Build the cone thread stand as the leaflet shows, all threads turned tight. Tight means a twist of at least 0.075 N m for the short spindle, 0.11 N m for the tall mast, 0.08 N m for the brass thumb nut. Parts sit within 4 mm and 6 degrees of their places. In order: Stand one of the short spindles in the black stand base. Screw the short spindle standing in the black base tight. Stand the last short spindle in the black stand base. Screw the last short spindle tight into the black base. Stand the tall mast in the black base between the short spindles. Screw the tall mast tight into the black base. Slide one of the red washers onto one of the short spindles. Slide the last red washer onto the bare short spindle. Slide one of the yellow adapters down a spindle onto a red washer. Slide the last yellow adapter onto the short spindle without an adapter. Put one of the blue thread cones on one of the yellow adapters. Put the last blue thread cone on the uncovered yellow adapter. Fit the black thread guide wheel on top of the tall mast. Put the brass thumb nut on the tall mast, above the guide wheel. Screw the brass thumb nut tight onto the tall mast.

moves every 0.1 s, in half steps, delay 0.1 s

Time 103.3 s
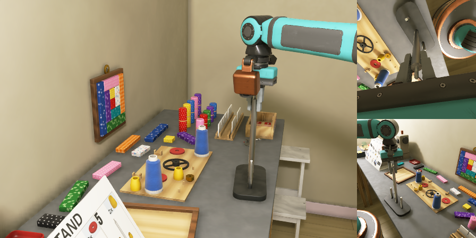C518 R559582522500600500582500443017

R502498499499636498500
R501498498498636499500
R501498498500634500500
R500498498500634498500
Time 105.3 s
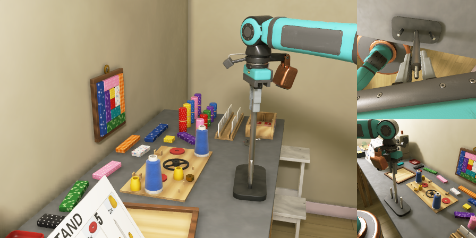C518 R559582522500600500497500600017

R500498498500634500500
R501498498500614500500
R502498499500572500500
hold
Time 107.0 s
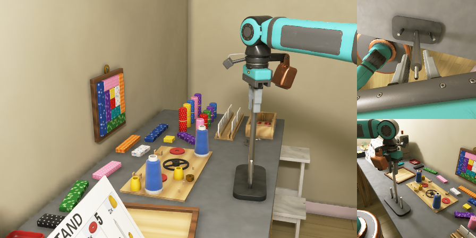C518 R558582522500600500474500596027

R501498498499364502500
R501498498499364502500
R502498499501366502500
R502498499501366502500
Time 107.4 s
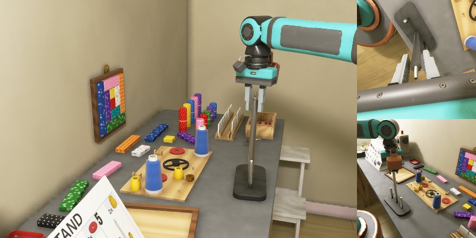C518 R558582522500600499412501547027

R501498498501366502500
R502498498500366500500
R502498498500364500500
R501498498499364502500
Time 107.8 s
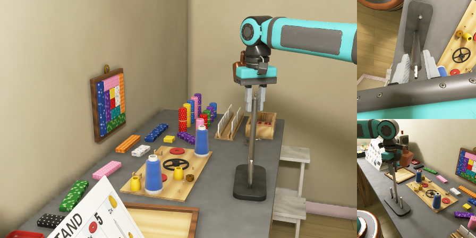C518 R558582522500600500405500468027

R501498498499364502500
R501498499499366501500
R502498499500366500500
R502498499501366502500
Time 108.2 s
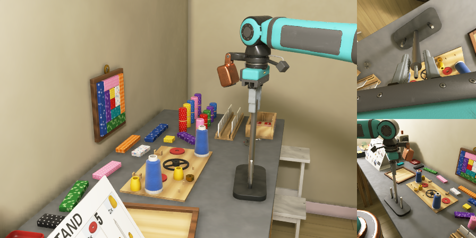C518 R558582522500600499459500409027

R502498500500366502500
R502498498500366502500
R500498498500364500500
R501498498500364500500
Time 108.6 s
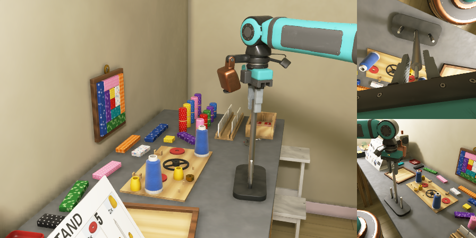C518 R558582522500600500528500404027

R501498498500364500500
R501498499500366500500
R502498499500366500500
R502498499500366500500
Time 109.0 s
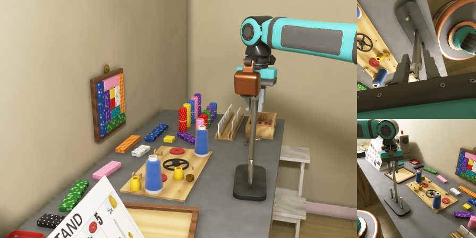C518 R558582522500600500593500464027

R502498498500386500500
R502498498500428500500
hold
hold
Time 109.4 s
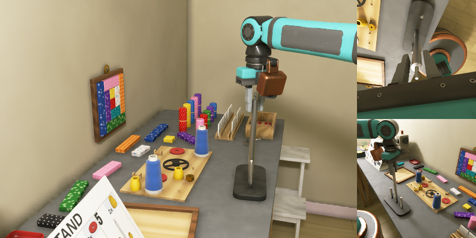C518 R558582522500600500595500531027

hold
hold
R501498498500504500473
R501498498500514500500
R501498498500552500500
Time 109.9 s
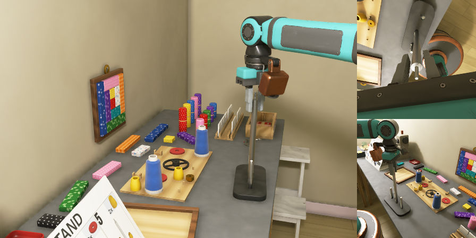C518 R558582522500600500594500534020

R501498498500592500500
R500498498500622500500
R500498498500632498500
R502498498500634498500
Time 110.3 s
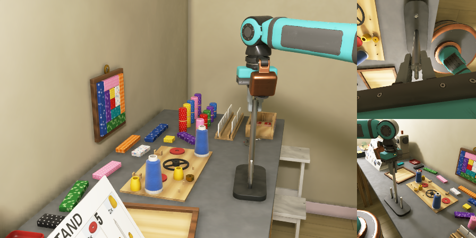C518 R559582522500600500600500490017

R501498497499634498500
R501498497500634500500
R502498499500636500500
R501498498500636500500
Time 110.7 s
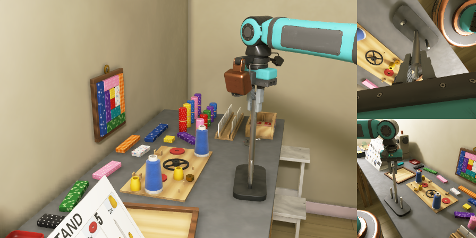C518 R559582522500600500561500421017

R501498498500636500500
R500498498500634500500
R500498498500634498500
R500498498500634498500
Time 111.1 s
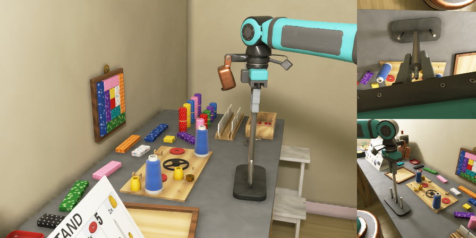C518 R559582522500600500484500401017

R501498497499636498500
R501498497499636498500
R501498499499636499500
R501498498498634499500
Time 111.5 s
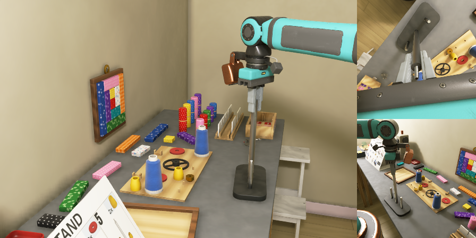C518 R559582522500600500417500444017

R501498498498634499500
R500498498500634500500
R500498498500636498500
R500498498500636498500
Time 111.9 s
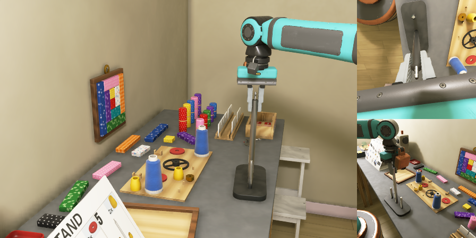C518 R559582522500600500402500521017

R502498499499636498500
R502498499499634498500
R501498499499634499500
R501498498498634499500
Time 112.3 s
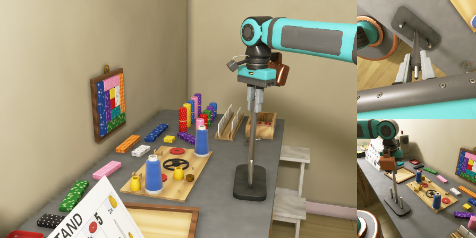C518 R558582522500600500449500586017

R501498498498636499500
R500498498498636500500
R502498498500634500500
R501498498500614500500
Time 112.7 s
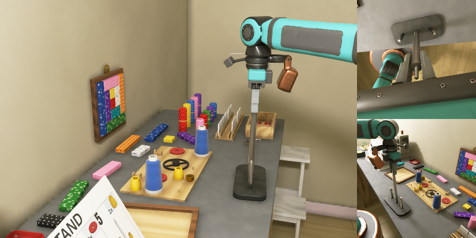C518 R558582522500600500527500596017

R501498497500572500500
hold
hold
hold
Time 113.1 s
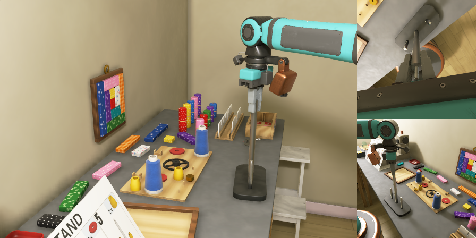C518 R558582522500600500571500570017

hold
R501498499499496499510
R501498499499486499500
R501498499500448500500
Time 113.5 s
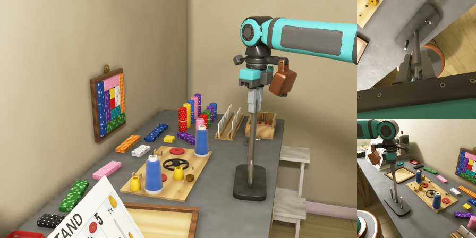C518 R558582522500600500571500570027

R501498499499408501500
R502498499498378501500
R502498499500368500500
R501498497501366502500
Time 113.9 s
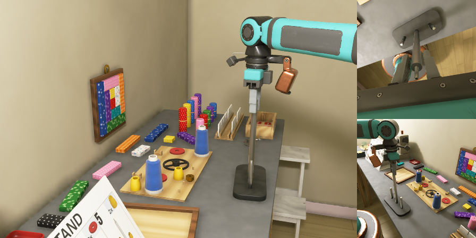C518 R558582522500600499534501594027

R502498498500366502500
R502498498500364500500
R501498498500364500500
R501498498502364501500
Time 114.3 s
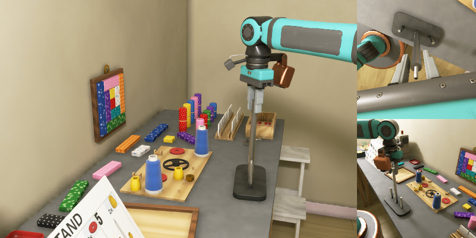C518 R559582522500600499455501589027

R501498498500366503500
R502498499501366502500
R502498499500366500500
R501498498500366500500
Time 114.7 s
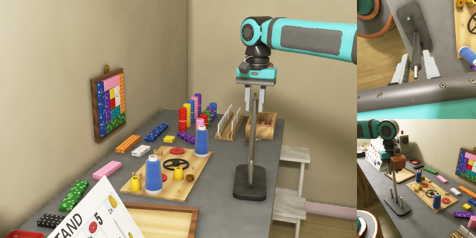C518 R558582522500600499404500528027

R502498498500364502500
R502498498500364502500
R503498499499364502500
R501498498500366500500
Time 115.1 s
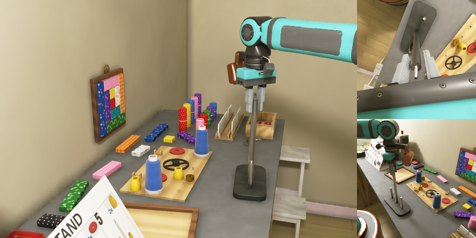C518 R558582522500600500414500449027

R501498499500366500500
R502496499500366500500
R502498499498366501500
R502498498498366502500
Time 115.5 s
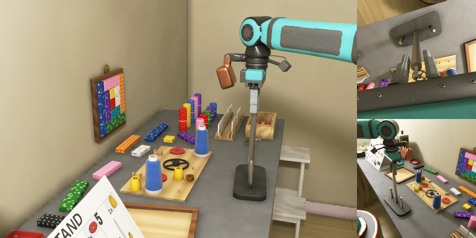C518 R558582522501600500478500403027

R502498498498364502500
R502498498500364502500
R501498498500364500500
R501498498500366500500
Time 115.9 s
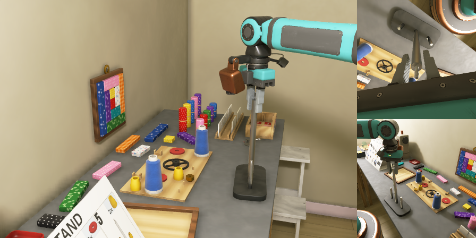C518 R559582522500600499556500417027

R501498499500366500500
R502498499500366500500
R502498499500364500500
R500498498500386500500
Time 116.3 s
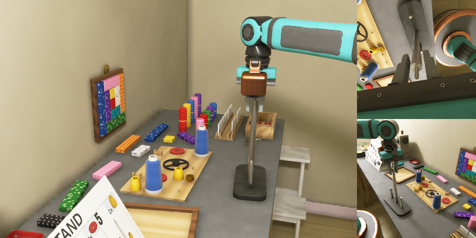C518 R559582522500600500599500483027

R500498498500428500500
hold
hold
hold
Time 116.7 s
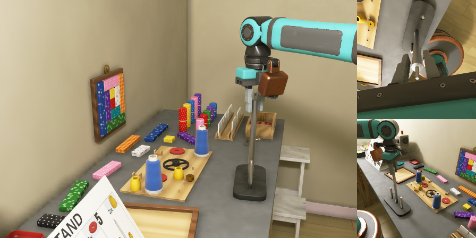C518 R558582522500600500594500534027

hold
R503498499500504500473
R503498499500514500500
R503498499500552500500
R501498498500592500500
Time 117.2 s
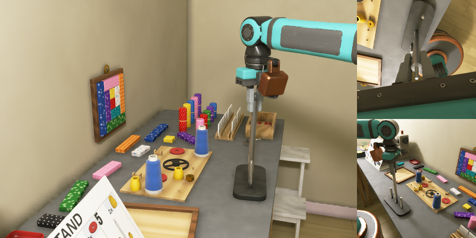C518 R559582522500600500595500532017

R501498498500622500500
R500498498500632500500
R500498498500634500500
R501498497500634500500
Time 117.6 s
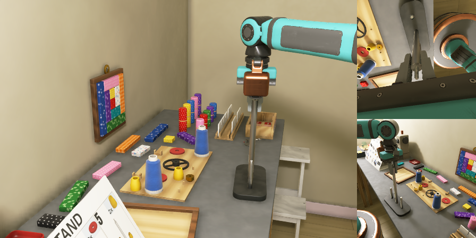C518 R559582522500600500596500470017

R501498497500636500500
R500498497500636500500
R501498498500636500500
R501498498501634498500
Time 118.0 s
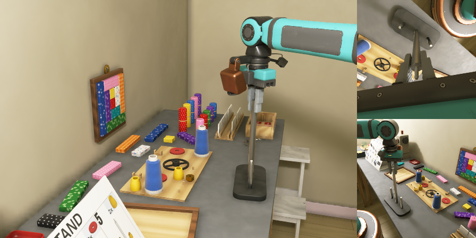C518 R559582522500600500544500410017

R500498498500634498500
R500498498500634498500
R500498498500634498500
R499498498499636498500
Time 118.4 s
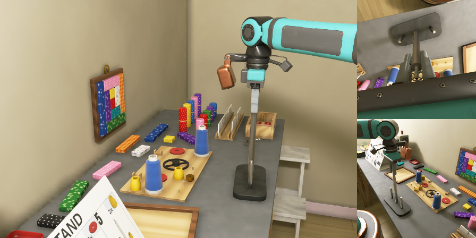C518 R559582522500600500465500406017

R501498497499636498500
R501498499499636499500
R501498498498634499500
R501498498498634499500
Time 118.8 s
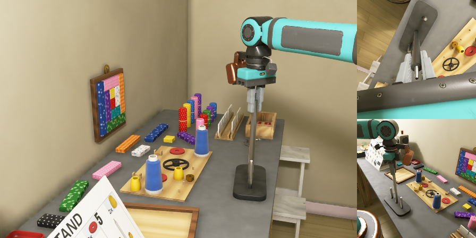C518 R559582521500600500408500462017

R500498498500634500500
R500498498500634500500
R500498498500636498500
R502498499499636498500
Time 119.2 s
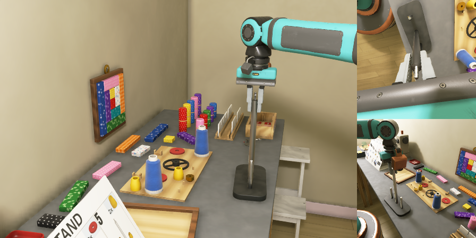C518 R559583521500600500409500540017

R502498499499636498500
R501498499499634499500
R501498498498634499500
R501498498498634499500
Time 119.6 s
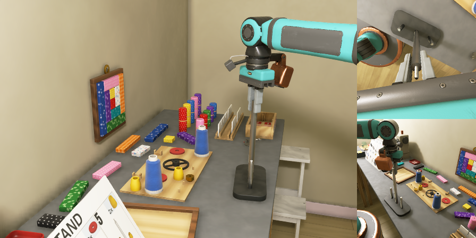C518 R558583522500600500467500594017

R500498498498636500500
R502498498500636500500
R501498498500614500500
R501498497500572500500
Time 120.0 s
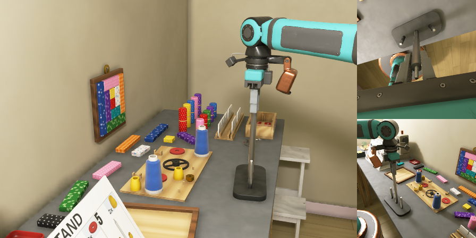C518 R558583522500600500546500589017

hold
R501498499
hold
hold
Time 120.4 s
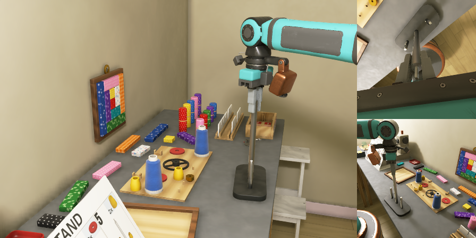C518 R558583522500600500571500570017

R501498499499496499510
R501498499499486499500
R501498499500448500500
R501498499499410501500
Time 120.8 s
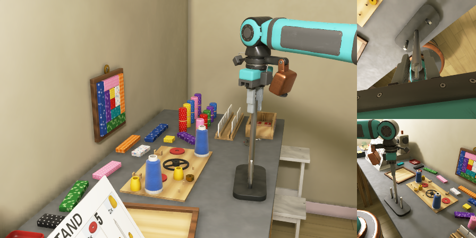C518 R558583522500600500569500572027

R502498496498382501500
R501498497500372500500
R501498497501368502500
R502498498500368502500
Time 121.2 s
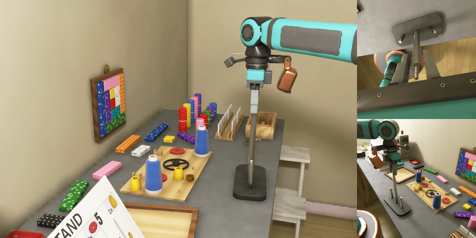C518 R558583522500600499516501599027

R502498498500368502500
R502498499500368500500
R501498498502368501500
R501498498502368501500
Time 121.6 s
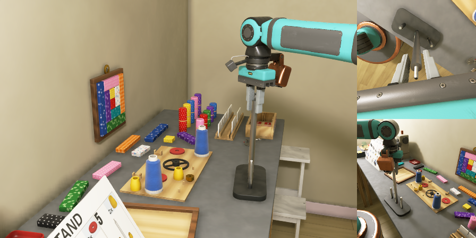C518 R559583521500600499440501580027

R501498499501368501500
R502498499500376500500
R502498499500412500500
hold
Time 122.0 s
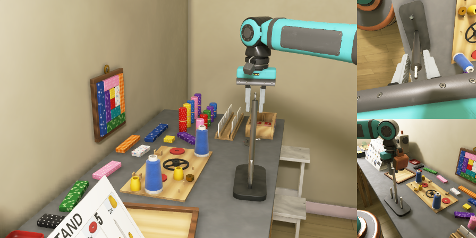C518 R558583522500600500401500514027

hold
hold
hold
R500498498500504500473
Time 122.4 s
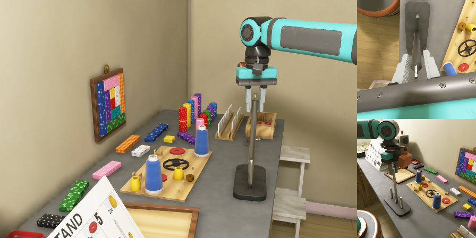C518 R559583522500600500400500494027

R500498498500514500500
R500498498500550500500
R500498498500590500500
R500498498500618500500
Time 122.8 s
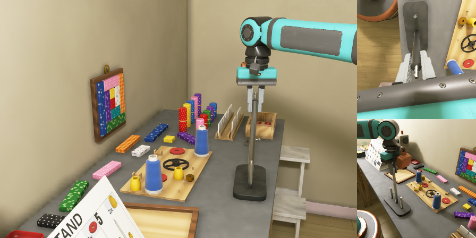C518 R559583522500600499401500511017

R502498498500628500500
R501498497500630500500
R501498497500632500500
R500498497500632500500
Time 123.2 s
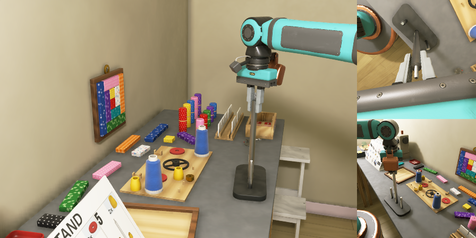C518 R559583522500600500435500576017

R501498498501630498500
R501498498499630497500
R500498498500628498500
R500498498500614498500
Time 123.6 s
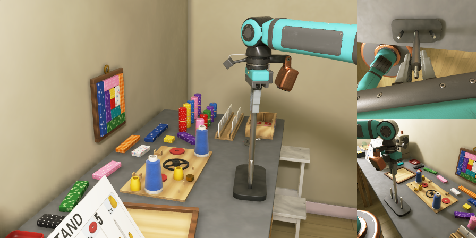C518 R559583522500600500508500600017

R500498498500596498500
R499498498500576500500
R502498499500558500500
R502498499500536500500
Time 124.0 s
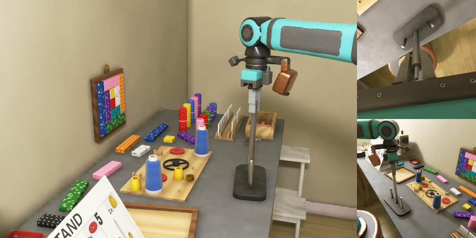C518 R558583522501600500560500580018

R502498499500518500500
hold
hold
hold
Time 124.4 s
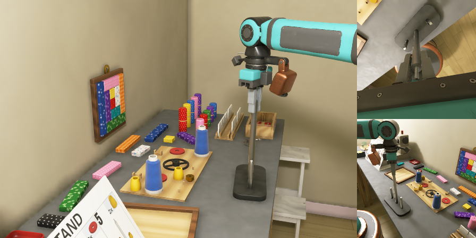C518 R558583522501600500568500573018

R503498497500502500540
R503498497500502500540
R501498499500502500540
R500498497500500500525
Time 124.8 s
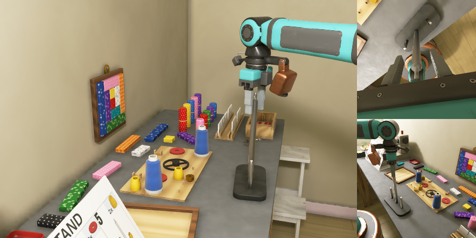C518 R559583522501600499569500573061

hold
hold
R501486499
R501464499
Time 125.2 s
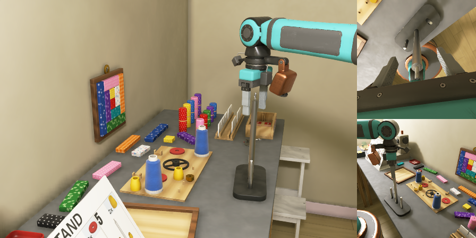C518 R558583521501600499569500573078

R500432500
R496400504
R477410525500486500500
R445458558500464500500
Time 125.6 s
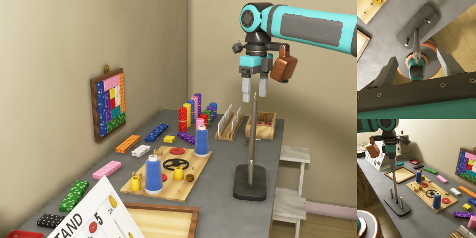C518 R558571522501600500568500573078

R423510581499436499500
R417540588497410497500
R426546577497392495500
R435544565497384495500
